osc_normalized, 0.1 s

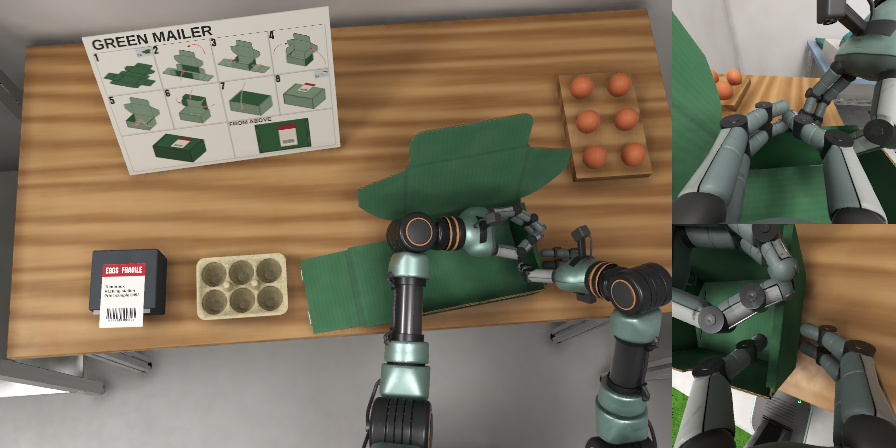R 563 -127 75, 41 38 -83, 25 -92 -29, 36, tips 0 -27 146, 12 26 147, -12 26 147. L 614 -121 111, 1 -96 -26, -100 -1 -2, 0, tips 0 7 145, 12 -3 146, -12 -2 145. Base. Camera 296 260 1322, 29 -3 -96, -9 -100 0

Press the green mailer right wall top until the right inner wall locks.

[0.024, 0.006, -0.053, 0.000, 0.000, 0.000, 0.42, 0.000, 0.000, 0.000, 0.000, 0.000, 0.000, 0.000, 0.000, 0.000, 0.000, 0.000, 0.000, 0.000, 0.000, 0.000, 1.00, 0.000, 0.000, 0.000, 0.000, 0.000, 0.000, 0.000, 0.000, 0.000, 0.000, 0.000, 0.000]
